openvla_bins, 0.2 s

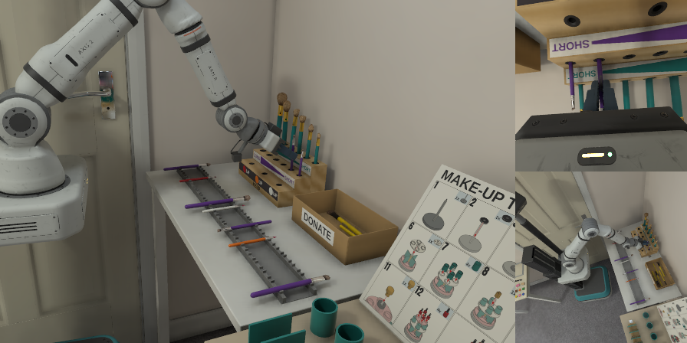R 98 -49 1279, 75 42 51, -39 -34 86, 6. Camera 522, 4 -94 -35

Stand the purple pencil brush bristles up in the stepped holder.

128 136 131 128 128 128 1
